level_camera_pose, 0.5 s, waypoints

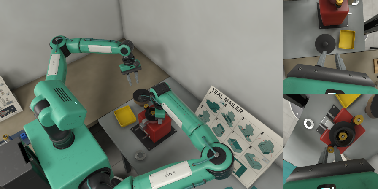R 44 964 657, 0 100 0, 7 0 100, 21. L -94 963 920, 13 95 -30, -93 1 -37, 31. Base. Camera 1142, -4 76 65, 100 5 0
R511741414500600500507500600021 L477741480513595470407501463031 B500500500

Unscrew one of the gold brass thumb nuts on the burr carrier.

R511741414500600500416500555000 L478732480502600495401501485031
